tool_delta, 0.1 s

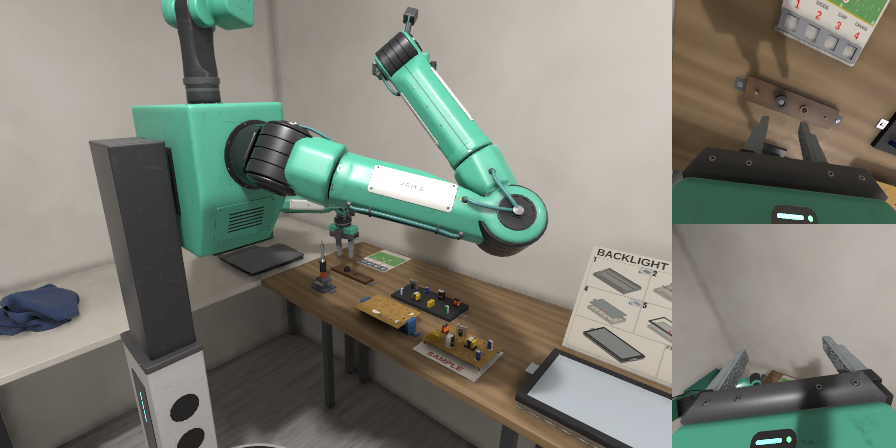R 171 -56 1009, 24 7 97, 97 0 -24, 110. L 22 592 1443, 5 100 2, 81 -3 -58, 44. Base. Camera 690, -1 31 95, 100 3 0

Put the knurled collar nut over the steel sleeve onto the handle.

R500500500500500500500 L511496522503495493500 B500500500
